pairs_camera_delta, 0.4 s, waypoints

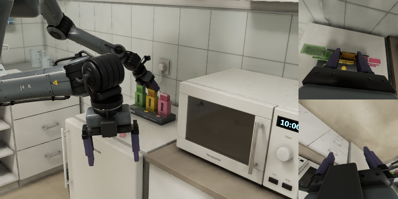R -83 133 744, 6 91 40, -99 9 -6, 94. L 19 -62 1643, 48 56 68, 69 24 -68, 50. Base. Camera 615, 2 -95 -31

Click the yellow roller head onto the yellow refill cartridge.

R: position x=-1 y=+0 z=-1 rotation rx=-0.1 ry=+0.0 rz=+0.0 | L: position x=-1 y=+5 z=+0 rotation rx=-0.3 ry=-0.1 rz=+0.7 grip=-11 | base forward=+0 left=+0 turn_left=+0.0
